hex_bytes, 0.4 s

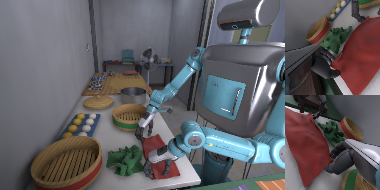R 30 471 613, 4 100 3, -76 5 -65, 36, tips 15 21 124, 22 72 126, 4 72 125. L 75 471 394, 5 100 0, 100 -5 -7, 36, tips 15 -21 125, 21 -72 126, 4 -73 126. Base. Camera 1274, 1 36 93, 100 -3 0

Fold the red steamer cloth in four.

8067E478D7E57F47C89EE8008008008008008008008008007FB8167808017FC855A03800800800800800800800800800800800800
